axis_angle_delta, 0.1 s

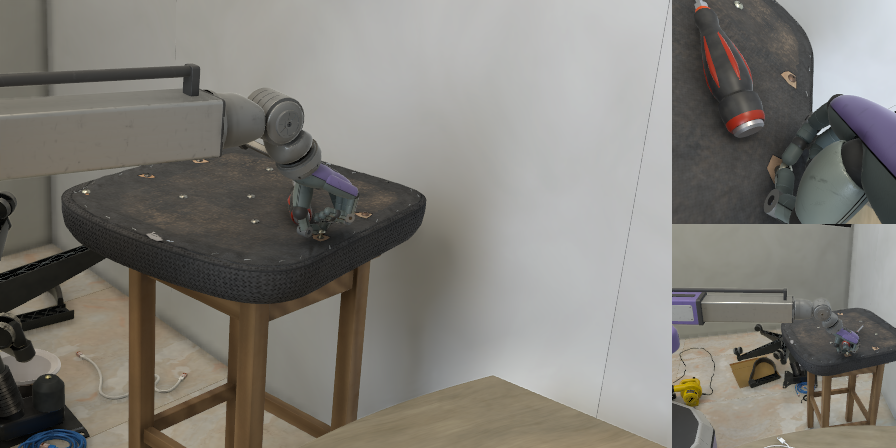R 556 729 201, 3 -2 -100, 51 86 0, 0, tips 17 38 102, 19 57 102, 7 33 80, -8 30 72, -17 31 64. Camera 964 -713 783, -24 91 -35, 96 28 7

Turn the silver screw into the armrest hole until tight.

position: -0.1 -0.1 -0.2; rotation: 0.15 0.11 -0.98 32.6; thumb: 0.0 0.0 0.1; index: 0.0 -0.1 0.0; middle: 0.0 0.0 -0.1; ring: 0.0 -0.1 -0.3; little: 0.0 0.0 -0.1
